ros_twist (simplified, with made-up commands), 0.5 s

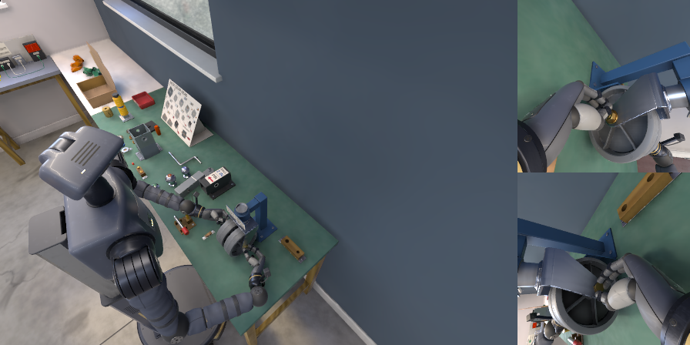R 423 -138 78, -17 98 0, 85 15 -51, 11, tips 14 32 124, 22 60 125, 6 56 125, -10 43 56, -22 42 51. L 397 21 75, 17 -98 -1, -90 -16 39, 0, tips 30 -56 115, 25 -59 126, 6 -52 123, -10 -43 56, -22 -42 51. Base. Camera 235 -603 1178, 32 57 -76, 86 -50 -2

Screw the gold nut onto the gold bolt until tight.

right_twist: {linear: {x: 0.000, y: 0.001, z: 0.000}, angular: {x: 0.00, y: 0.00, z: 0.00}}
right_gripper: {position: 0.000}
right_thumb: {thumb_x: 0.000, thumb_y: 0.000, thumb_z: 0.000}
right_index: {index_x: 0.000, index_y: 0.000, index_z: 0.000}
right_middle: {middle_x: 0.000, middle_y: 0.000, middle_z: 0.000}
right_ring: {ring_x: 0.000, ring_y: 0.000, ring_z: 0.000}
right_little: {little_x: 0.000, little_y: 0.000, little_z: 0.000}
left_twist: {linear: {x: 0.002, y: -0.001, z: 0.000}, angular: {x: -0.13, y: 0.76, z: 0.01}}
left_gripper: {position: 0.036}
left_thumb: {thumb_x: -0.019, thumb_y: 0.077, thumb_z: 0.016}
left_index: {index_x: 0.005, index_y: -0.043, index_z: 0.009}
left_middle: {middle_x: 0.001, middle_y: -0.043, middle_z: 0.010}
left_ring: {ring_x: 0.000, ring_y: 0.004, ring_z: 0.014}
left_little: {little_x: 0.001, little_y: 0.005, little_z: 0.013}
cmd_vel: {linear: {x: 0.000, y: 0.000}, angular: {z: 0.000}}
